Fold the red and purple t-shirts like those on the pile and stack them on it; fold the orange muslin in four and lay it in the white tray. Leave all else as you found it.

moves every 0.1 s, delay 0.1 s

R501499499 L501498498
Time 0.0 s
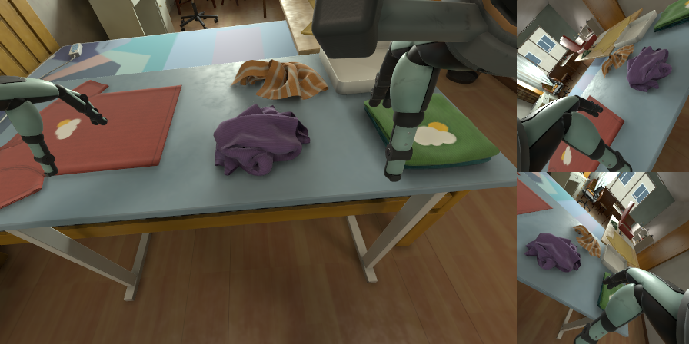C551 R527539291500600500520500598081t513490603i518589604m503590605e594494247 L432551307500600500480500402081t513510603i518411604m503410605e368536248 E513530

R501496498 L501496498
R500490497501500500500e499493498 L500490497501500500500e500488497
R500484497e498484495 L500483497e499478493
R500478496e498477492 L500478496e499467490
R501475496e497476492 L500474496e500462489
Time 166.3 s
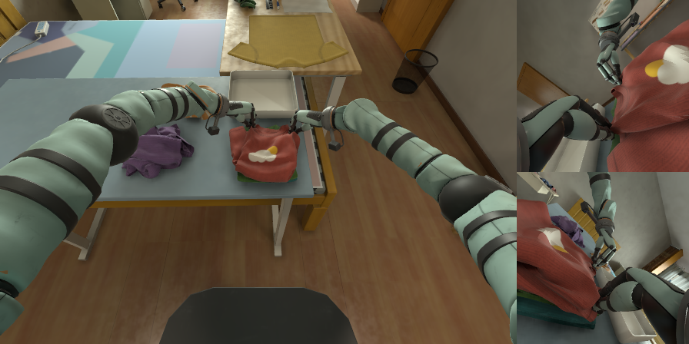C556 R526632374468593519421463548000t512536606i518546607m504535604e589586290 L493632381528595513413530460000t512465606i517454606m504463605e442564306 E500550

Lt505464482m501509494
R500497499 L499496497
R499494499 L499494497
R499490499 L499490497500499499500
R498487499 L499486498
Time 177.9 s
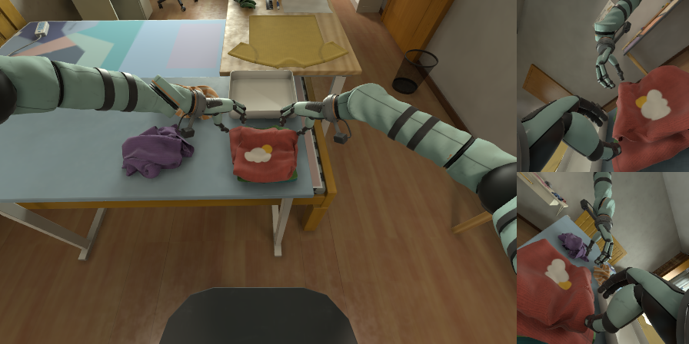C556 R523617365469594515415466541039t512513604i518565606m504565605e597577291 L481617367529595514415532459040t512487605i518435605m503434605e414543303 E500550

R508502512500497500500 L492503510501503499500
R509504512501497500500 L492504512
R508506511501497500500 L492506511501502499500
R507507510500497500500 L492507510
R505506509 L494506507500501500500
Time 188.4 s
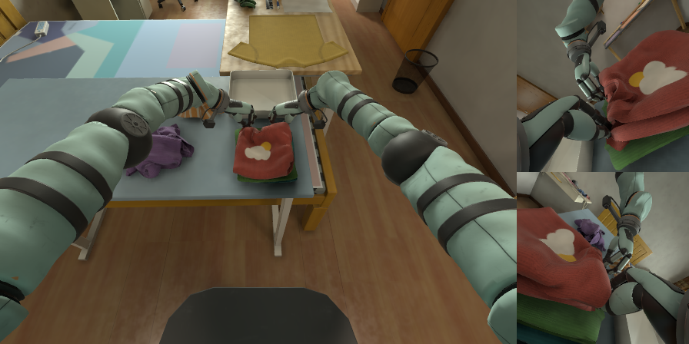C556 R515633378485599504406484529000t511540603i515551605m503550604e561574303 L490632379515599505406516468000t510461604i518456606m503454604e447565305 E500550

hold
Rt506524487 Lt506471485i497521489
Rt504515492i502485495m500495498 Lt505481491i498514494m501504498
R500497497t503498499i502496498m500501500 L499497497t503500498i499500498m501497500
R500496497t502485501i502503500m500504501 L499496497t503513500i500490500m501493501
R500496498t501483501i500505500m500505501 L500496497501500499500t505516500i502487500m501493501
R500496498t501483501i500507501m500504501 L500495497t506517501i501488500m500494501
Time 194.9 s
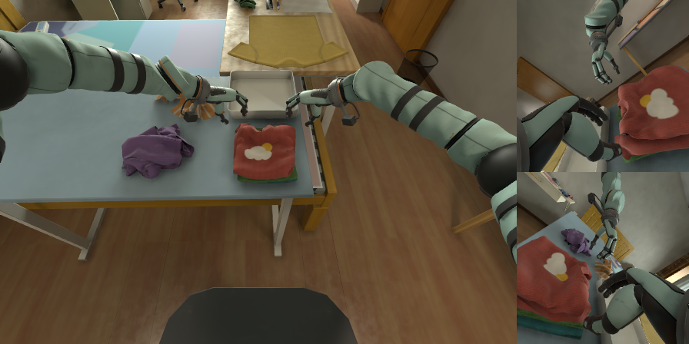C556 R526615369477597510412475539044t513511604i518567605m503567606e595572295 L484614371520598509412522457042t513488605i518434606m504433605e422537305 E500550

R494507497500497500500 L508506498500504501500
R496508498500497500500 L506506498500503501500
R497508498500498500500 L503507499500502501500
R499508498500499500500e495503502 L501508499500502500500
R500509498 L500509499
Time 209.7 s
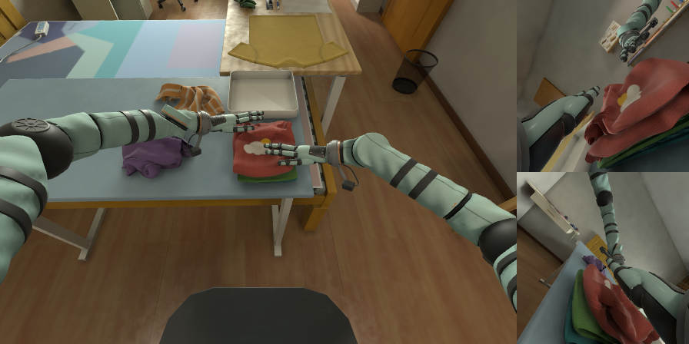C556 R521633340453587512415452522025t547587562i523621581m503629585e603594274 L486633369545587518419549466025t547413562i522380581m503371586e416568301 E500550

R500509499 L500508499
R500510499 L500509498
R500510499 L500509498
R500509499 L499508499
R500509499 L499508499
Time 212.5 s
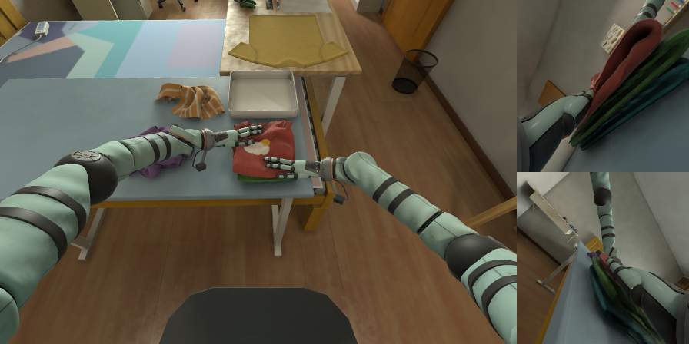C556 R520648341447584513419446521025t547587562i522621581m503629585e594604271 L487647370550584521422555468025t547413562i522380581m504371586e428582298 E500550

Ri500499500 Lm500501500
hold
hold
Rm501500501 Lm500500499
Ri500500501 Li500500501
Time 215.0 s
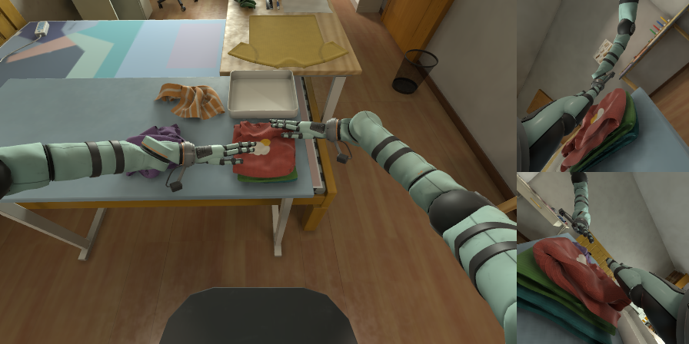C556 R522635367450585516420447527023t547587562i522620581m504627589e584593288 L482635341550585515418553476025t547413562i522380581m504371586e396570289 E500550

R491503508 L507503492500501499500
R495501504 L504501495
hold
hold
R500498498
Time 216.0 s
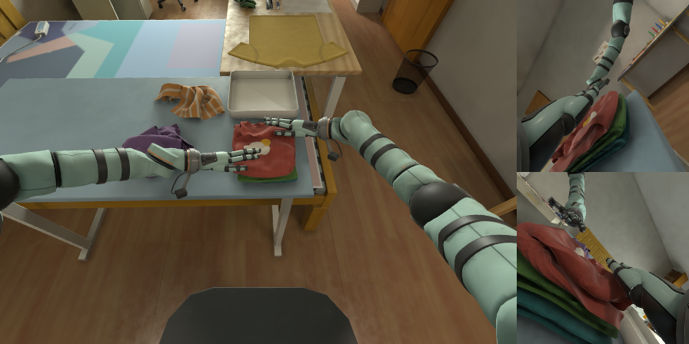C556 R520637370450585517420447528023t547587562i522620581m504627589e578592291 L484637339551585515419553477025t547413562i522380581m504371586e397573289 E500550

R500506498 L500507499
R500507499500500501500 L501508498
R500508499 L500509499
R500508499 L500509499500500499500
R500507499 L501508499
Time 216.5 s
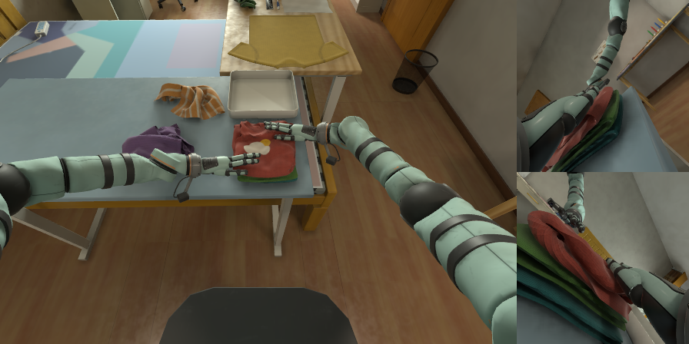C556 R520643370449584517420446528023t547587562i522620581m504627589e574593291 L484643339552584514419554477025t547413562i522380581m504371586e399577288 E500550

R500507498501500500500 L500508499
R500507498 L500508499
R500506498 L501507499
R500504499 L500505499
R500503498m500503496 L500503499
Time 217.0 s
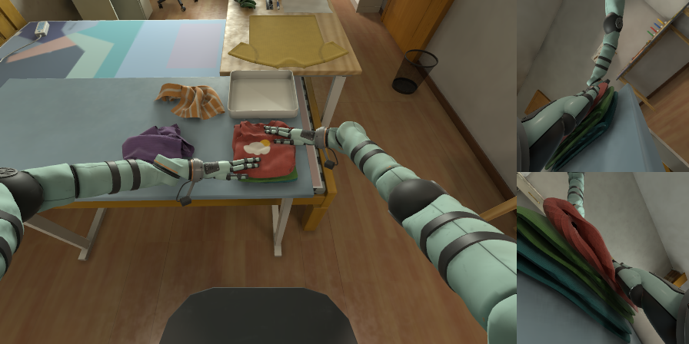C556 R520647370449584518421446527023t547588562i522620581m504627589e569592293 L484647339552584515419554477025t547413562i522380581m504371586e401580288 E500550

R500502498m500503495
Rm500504495
Rt500499501m500504494 Li500500501
R500500498500500500500m500503495
Rm500503494
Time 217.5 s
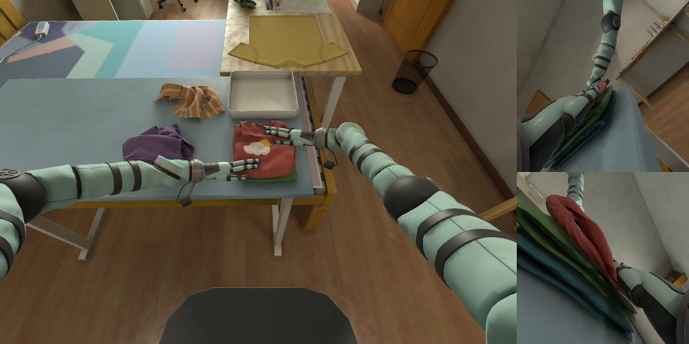C556 R520647370449584518421446528024t546588562i522620581m504629585e567591294 L484648340552584515419554477025t547413562i522379581m504371586e401581288 E500550

Rt501499502m500503494 L500499500
Rm500503494
Rm500503493
Rt501499502m500503493
Rm500502494
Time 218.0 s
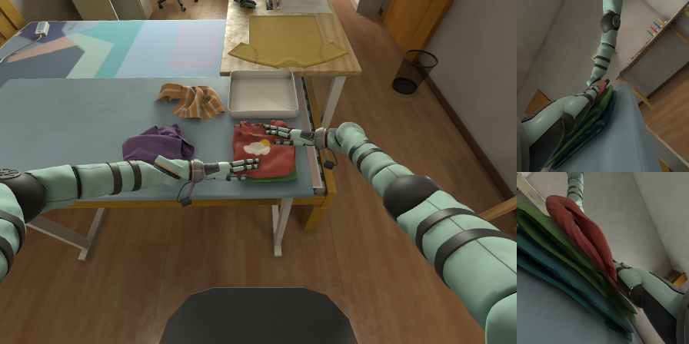C556 R519647371449584518421446528026t547587562i522620581m504632580e567591294 L484648340552584515419554477025t547413562i522379581m504371586e402581288 E500550

Rt501498502m500499502 Li501501501
Rt501499501m500496507 L501500500
Rt500499501
hold
hold
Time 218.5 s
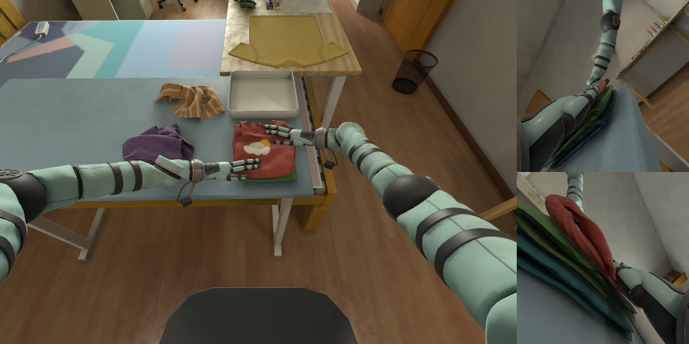C556 R519647371449584517421446528025t546587562i522620581m504629585e567591294 L484648340552584515419554477025t547413562i523380582m504371586e402581288 E500550

Rm500499501
R501499497 L500497500i500501500m499500500
R501495497 L500492499
R502489497t502499501 L500487499i499500500
R503481497500501499500 L499481499500500501500
R504476496500500498500 L498475499500500502500
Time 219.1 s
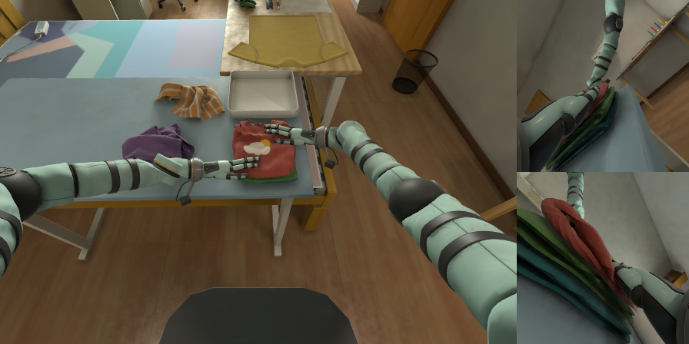C556 R520644370449584517420446528025t547586563i522620581m504628585e574593291 L484645340552584515419554477025t547413562i523380581m503371586e399577288 E500550

R505473496500500498500t499501499 L497472499500500502500
R506472495499501498500 L495471499499500502500
R507472494499502498500 L494472498498497503500
R508473493499503497500 L493473499498495504500
R510475491498503497500 L492474499499495504500
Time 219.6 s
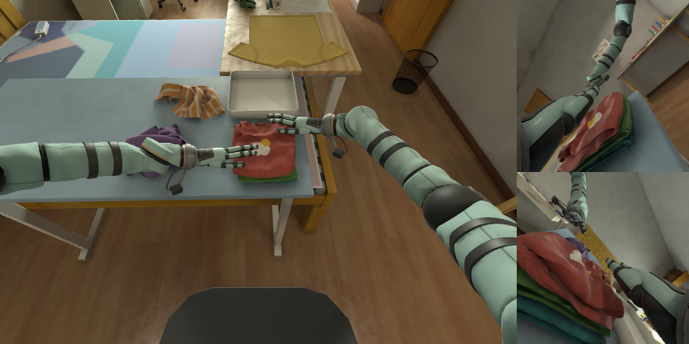C556 R523631368454587517418451531025t547587563i522620581m504628585e589590288 L481630339547587515417549473025t547413562i522380582m503371586e393563289 E500550

R512475489498503497500 L491474499499495503500
R513475487498503497500 L489475499498495503500
R514476486498504497500 L487476499498495504500
R515477485498504497500 L486477499498495504500
R517478484499503497500 L485478499498495504500
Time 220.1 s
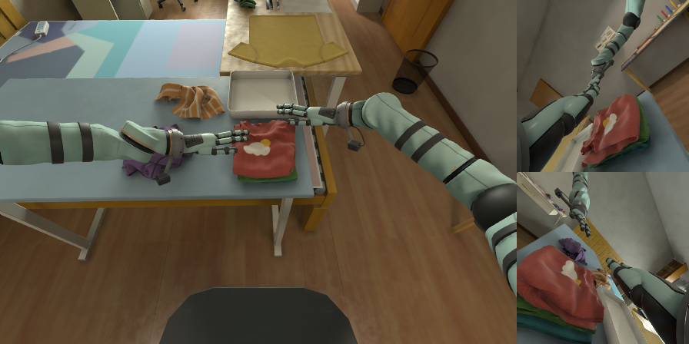C556 R531618362462591517418458539024t547587563i522620581m504628585e604581283 L475618339539591516417542463025t547413562i522380582m503371586e388548287 E500550

R519479482498503496500 L483479499499495504500
R519480481498503496500 L482481499499495503500
R518482482498502497500 L483484499498495503500
R516486484498502498500 L486487500498496503500
R512490488499502499500 L489490500499497502500
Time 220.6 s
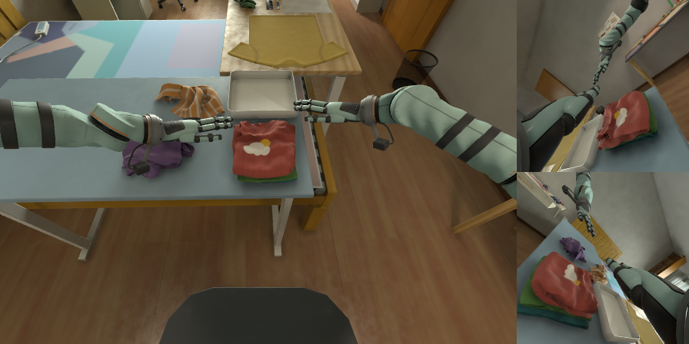C556 R541608353469593517418464544025t547587563i522620581m504628585e616571277 L465608340532593518419536454025t547413562i522380582m503371586e385535283 E500550

R508494492499501499500 L493493499
R503496496 L496496499500499501500
hold
hold
hold
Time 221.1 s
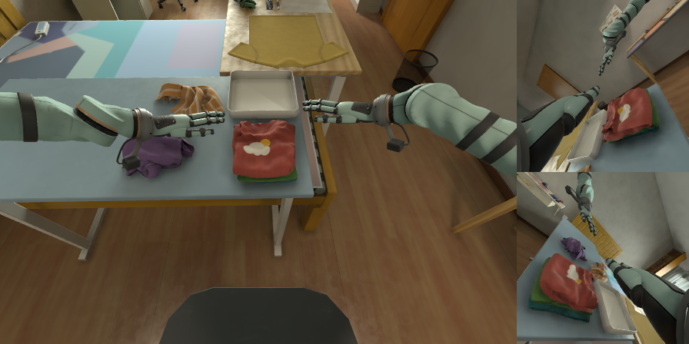C556 R544606351470594516418466546025t547587563i522620581m504628585e618569275 L462606340530594518419535452025t547413562i522380582m503371586e385533281 E500550

hold
hold
L500499498
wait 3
Lt506504502i500502503m500501501
Lt518522515i498510511m500508508
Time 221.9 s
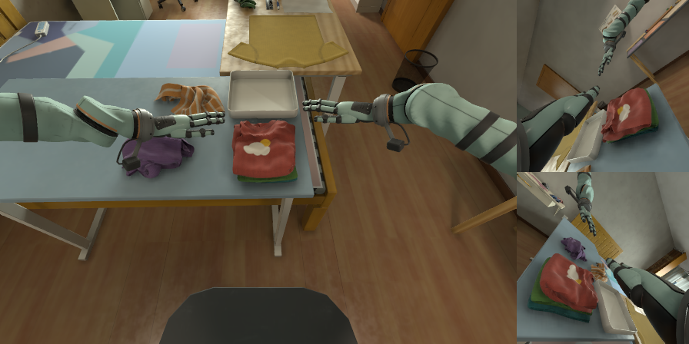C556 R544606351470594516418466546025t547587563i522620581m504628585e618569275 L462606340530594518419534452025t547413563i522380582m503371586e385533281 E500550

Lt515548530i497521518m500520515
Lt491570539i496528519m500533517
Lt453579530i497521513m500531512
Lt452558515i498513506
hold
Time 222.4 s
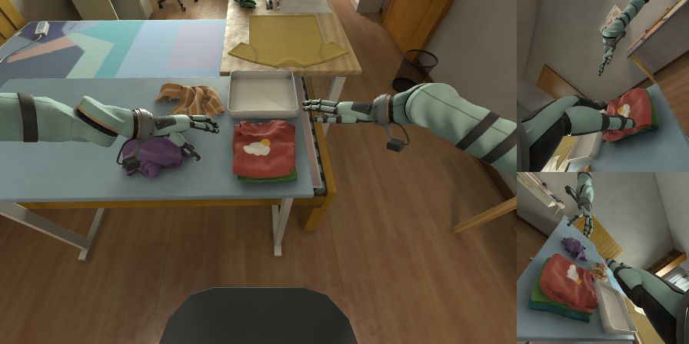C556 R544606351470594516418466546025t547587563i522620581m504628585e618569275 L462606340530594518419534452076t528497606i518409603m503408605e385533281 E500550

Lt486514497i500502501
Lt494505498m500501500
Rt501500500i500500501
Rt512490506i499495507m500497504
Rt519467520i498488512m500487511
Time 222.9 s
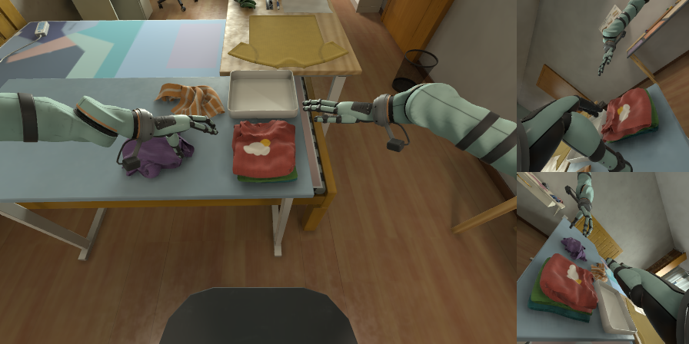C556 R544606351470594516418466546026t549586563i522620582m504628586e618569275 L462606340530594518419534452081t513510603i518410604m503410605e385533281 E500550

Rt508442535i496475520m500478516
Rt477424537i496474517m500468515
Rt451428524m500475510
Rt458454510i499489505
Rt472475499m500492501
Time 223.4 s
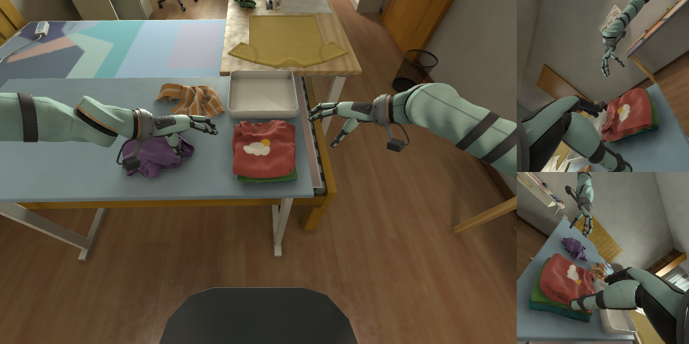C556 R544606351470594516418466546080t525499606i518591603m504594605e618569275 L462606340530594518419534452081t513510603i518411604m503410605e385533281 E500550

hold
Rt494495498
Rt497498499 B501503500
B503511500
B505522500
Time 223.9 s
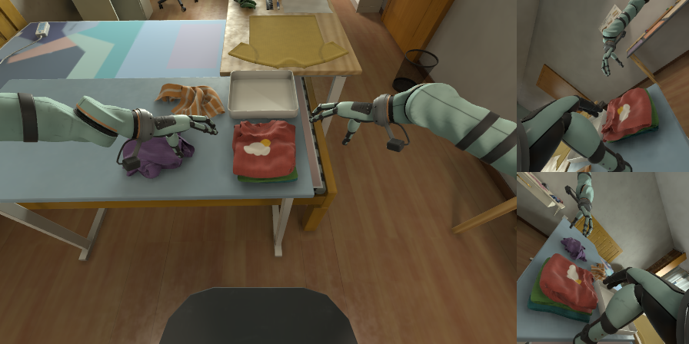C556 R543606351470594516418466546081t513490603i518589604m504589605e617569275 L462606340529594518419534452081t513510603i518411604m503410605e383533282 E500550

B507533500
B509542500
B511549500
B512555500
L501498499 B513560501
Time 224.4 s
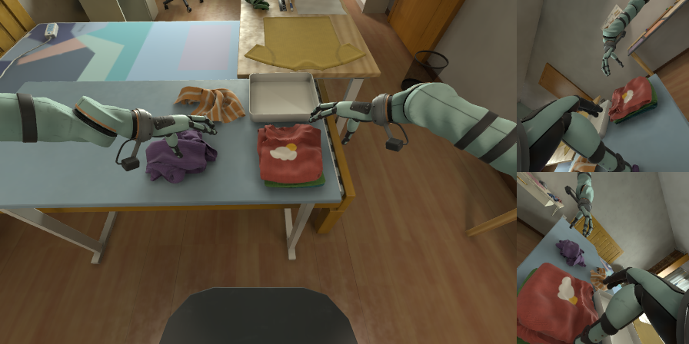C556 R543606351470594516418466546081t513489603i518589604m504589605e618569275 L462606340530594518419534452081t513510603i518411604m503410605e384533281 E500550

B514564501
B515565500
B514565500
B514563501
B513558500
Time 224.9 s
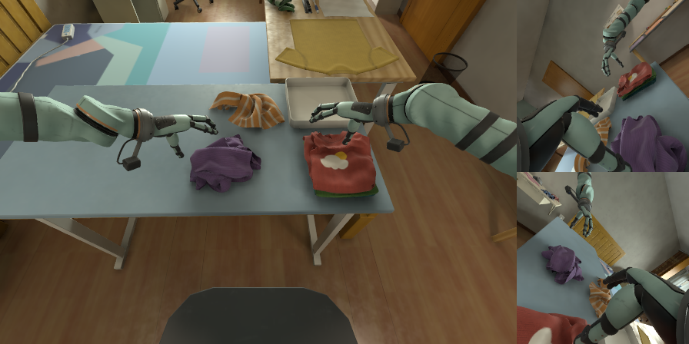C556 R544606350470594516418466546081t513489603i518589604m504589605e619569275 L463606340530594518419535452081t513510603i518411604m503410605e385533281 E500550

B512552500
B510546500
B508537500
B506527500
B504517501
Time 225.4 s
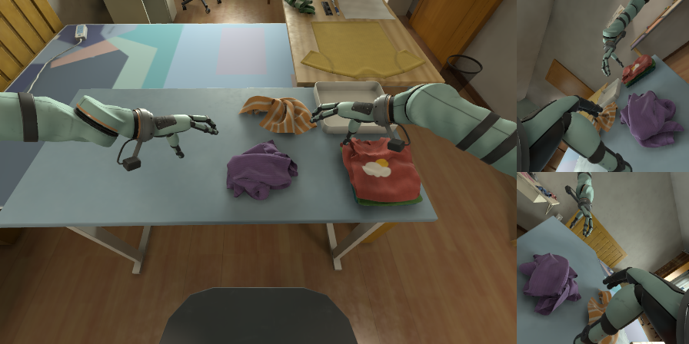C556 R544606350471594516418466546081t513489603i518589604m504589605e620569274 L463606339530594518420535452081t513510603i518411604m503410605e386532281 E500550

B502508500
hold
hold
hold
hold
